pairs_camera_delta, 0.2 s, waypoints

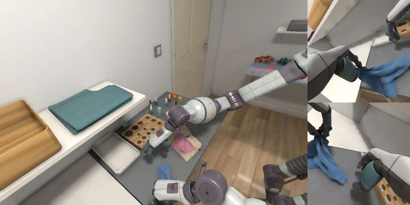R 24 280 783, 2 83 55, -96 18 -22, 55, tips 21 20 153, 30 96 154, 6 95 155. L 31 399 587, -15 80 59, 98 20 -1, 0, tips 24 -54 151, 34 -70 155, 6 -65 152. Base. Camera 755, -9 -82 -57

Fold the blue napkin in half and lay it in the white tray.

R: position x=+0 y=+1 z=-2 rotation rx=+0.0 ry=+0.1 rz=+0.0 grip=-1 thumb thumb_x=+0 thumb_y=+0 thumb_z=+0 index index_x=+0 index_y=+0 index_z=+0 middle middle_x=+0 middle_y=+0 middle_z=+0 | L: position x=+0 y=+1 z=+0 rotation rx=+0.1 ry=+0.4 rz=-0.3 thumb thumb_x=+2 thumb_y=-29 thumb_z=-15 index index_x=-5 index_y=+24 index_z=-11 middle middle_x=+0 middle_y=+6 middle_z=-3 | base forward=+0 left=+0 turn_left=+0.0
